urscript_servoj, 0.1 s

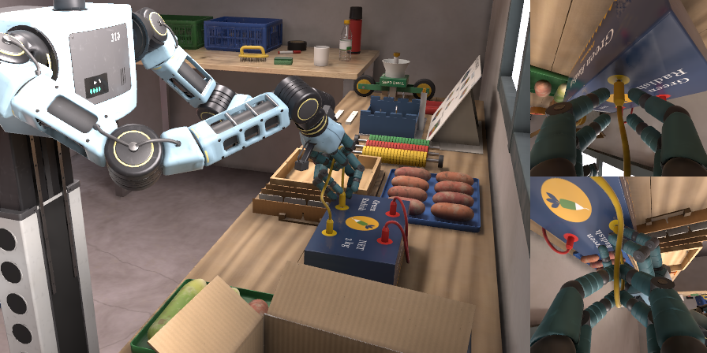R joints 57 1 -49 68 -119 66 63, 579 131 232, 22 67 -71, -95 31 0, 0, tips 19 -5 129, 19 4 131, -19 5 130, -19 -4 130. L joints 28 31 -23 90 -119 66 57, 591 156 150, 44 -55 -71, 78 62 0, 20, tips 19 18 130, 19 -18 130, -19 -18 130, -19 18 130. Torso joints 766. Base. Camera 801 -989 635, -30 88 -37, 95 32 0
servoj([0.9862, 0.0182, -0.8492, 1.1893, -2.0754, 1.1594, 1.0988]) # right
rq_move(255) # right
set_thumb([0.019, -0.005, 0.129]) # right
set_index([0.019, 0.004, 0.131]) # right
set_middle([-0.019, 0.005, 0.130]) # right
set_ring([-0.019, -0.004, 0.130]) # right
servoj([0.4816, 0.5352, -0.4054, 1.5786, -2.0734, 1.1523, 0.9995]) # left
rq_move(209) # left
set_thumb([0.019, 0.018, 0.130]) # left
set_index([0.019, -0.018, 0.130]) # left
set_middle([-0.019, -0.018, 0.130]) # left
set_ring([-0.019, 0.018, 0.130]) # left
set_torso([0.766])
set_base([0.000, 0.000, 0.0000])

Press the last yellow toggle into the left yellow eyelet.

set_thumb([0.018, 0.019, 0.113]) # right
set_index([0.019, -0.034, 0.099]) # right
set_middle([-0.019, -0.031, 0.100]) # right
set_ring([-0.019, 0.031, 0.100]) # right
servoj([0.4945, 0.5172, -0.4142, 1.5550, -2.0736, 1.1396, 0.9817]) # left
rq_move(253) # left
set_thumb([0.019, 0.006, 0.126]) # left
set_index([0.019, 0.000, 0.123]) # left
set_middle([-0.019, 0.000, 0.123]) # left
set_ring([-0.019, 0.000, 0.123]) # left
set_base([0.000, 0.000, 0.0001])
